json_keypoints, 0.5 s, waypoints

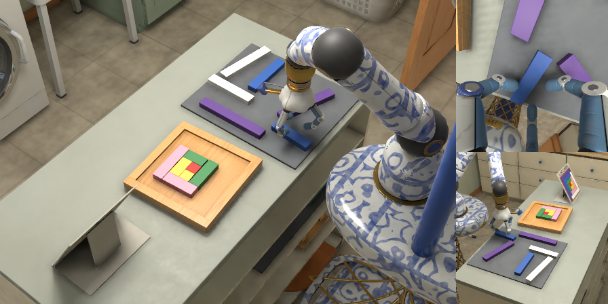R 390 -8 48, 1 0 -100, -8 -100 0, 48, tips 0 -32 133, 27 16 133, -27 16 132. Base. Camera -225 1037 1315, 41 -51 -75, -79 -62 -1
{"arm": {"points": [389.2, -8.9, 168.5, 392.7, 25.3, 48.6, 387.0, -42.2, 48.3], "thumb": [0.0, -32.3, 132.6], "index": [27.2, 15.9, 133.1], "middle": [-27.5, 16.1, 132.5]}, "base": [0.0, 0.0, 0.000]}

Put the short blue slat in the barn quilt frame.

{"arm": {"points": [389.3, -8.9, 142.4, 392.4, 24.6, 22.4, 387.0, -42.9, 22.5], "thumb": [0.0, -32.4, 132.6], "index": [26.5, 16.0, 132.9], "middle": [-27.6, 16.1, 132.4]}}
